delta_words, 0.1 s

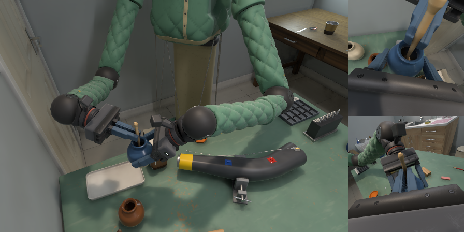R -117 449 441, 93 22 -29, -30 0 -95, 7. L -114 517 438, -82 57 3, 4 0 100, 78. Camera 719, -1 65 76, 100 2 0

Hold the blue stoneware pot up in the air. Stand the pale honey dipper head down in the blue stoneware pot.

R away 1 open 19 L up 1 close 10
